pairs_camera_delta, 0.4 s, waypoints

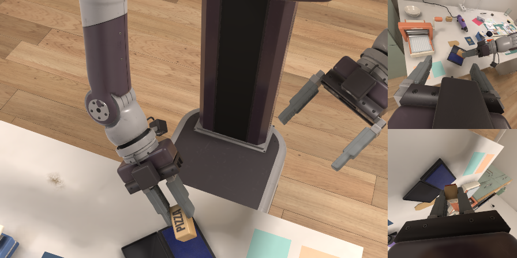R -26 143 782, 48 84 25, 87 -41 -27, 27. L 176 14 678, -69 72 7, -66 -66 37, 94. Camera 796, 0 -61 -79

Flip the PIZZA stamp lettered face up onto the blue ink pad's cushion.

R: position x=+6 y=+19 z=+4 rotation rx=-13.2 ry=-22.7 rz=-2.6 grip=-10 | L: position x=+0 y=+0 z=+0 rotation rx=-0.1 ry=+0.0 rz=+0.0
